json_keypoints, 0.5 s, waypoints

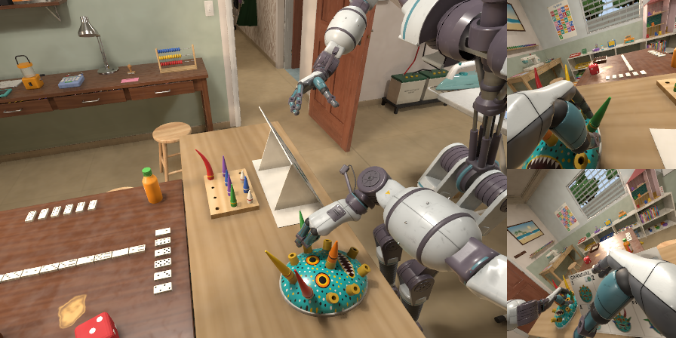R 382 -282 1077, -1 91 -42, 100 2 1, 119, tips 21 -14 152, 30 130 154, 6 130 154. L 531 115 847, 29 -21 -93, -88 -45 -17, 20, tips 21 -29 153, 23 -86 155, 9 -54 91. Base. Camera 763 661 1541, -12 -79 -60, -98 18 -4
{"right": {"points": [383.7, -391.2, 1127.3, 312.5, -283.7, 1076.2, 451.5, -281.2, 1076.9], "thumb": [21.4, -13.5, 151.9], "index": [29.9, 129.7, 153.6], "middle": [5.8, 130.3, 154.5]}, "left": {"points": [496.5, 140.1, 959.5, 513.7, 106.2, 844.0, 549.0, 124.3, 850.9], "thumb": [21.3, -29.4, 153.0], "index": [22.8, -86.2, 155.0], "middle": [8.9, -54.2, 90.6]}, "base": [0.0, 0.0, 0.000]}

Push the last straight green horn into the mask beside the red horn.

{"right": {"points": [383.7, -391.3, 1127.2, 312.5, -283.8, 1076.1, 451.5, -281.3, 1076.9], "thumb": [21.3, -13.4, 152.0], "index": [30.0, 129.5, 153.6], "middle": [5.7, 130.2, 154.5]}, "left": {"points": [522.3, 92.2, 1029.8, 534.8, 54.3, 914.9, 572.1, 69.7, 921.1], "thumb": [21.5, -29.1, 153.0], "index": [22.7, -86.1, 154.9], "middle": [8.9, -54.2, 92.6]}}
